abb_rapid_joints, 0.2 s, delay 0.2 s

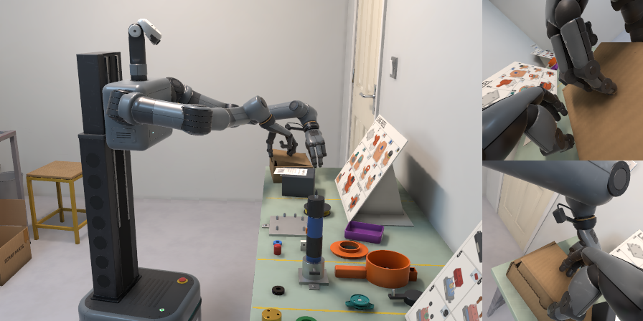R joints 81 32 -79 100 51 -63 63, 579 125 94, 2 1 -100, 86 50 2, 61, tips 16 7 123, 27 85 124, 6 85 124, -13 40 67. L joints 52 38 -30 71 84 -66 -51, 717 149 54, 19 -11 -97, -31 93 -17, 36, tips 17 -21 123, 26 -73 125, 6 -73 125, -13 -40 67. Torso joints 540. Base. Camera 867 -1695 582, -23 93 -27, 97 24 0
T_ROB_R: MoveAbsJ [80.8,32.1,-78.6,99.7,50.9,-62.6,63.5], vmax, fine, tool0;
T_ROB_R: g_MoveTo 61.4;
T_ROB_R: Set_thumb [16.3,7.2,123.4];
T_ROB_R: Set_index [27.0,85.0,124.4];
T_ROB_R: Set_middle [5.6,85.1,124.2];
T_ROB_R: Set_ring [-13.1,40.1,67.0];
T_ROB_L: MoveAbsJ [52.0,37.9,-30.2,70.5,84.4,-65.6,-51.4], vmax, fine, tool0;
T_ROB_L: g_MoveTo 35.5;
T_ROB_L: Set_thumb [16.7,-20.9,123.5];
T_ROB_L: Set_index [25.9,-72.9,124.8];
T_ROB_L: Set_middle [5.6,-72.9,124.7];
T_ROB_L: Set_ring [-13.1,-40.4,66.7];
Set_torso [539.6];
Set_base [0.0,0.0,0.0];

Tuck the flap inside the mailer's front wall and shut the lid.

T_ROB_R: MoveAbsJ [83.1,28.7,-77.3,91.7,66.2,-64.5,55.2], vmax, fine, tool0;
T_ROB_R: g_MoveTo 55.4;
T_ROB_R: Set_thumb [17.2,9.0,123.4];
T_ROB_R: Set_index [26.4,82.1,124.3];
T_ROB_R: Set_middle [5.6,84.0,125.0];
T_ROB_R: Set_ring [-12.9,40.7,66.8];
T_ROB_L: MoveAbsJ [52.1,37.9,-30.2,70.6,84.4,-65.6,-51.3], vmax, fine, tool0;
T_ROB_L: g_MoveTo 35.6;
T_ROB_L: Set_thumb [16.6,-20.9,123.5];
T_ROB_L: Set_index [25.8,-72.9,124.8];
T_ROB_L: Set_ring [-13.2,-40.5,67.1];
Set_torso [538.7];
Set_base [0.1,0.0,0.0];
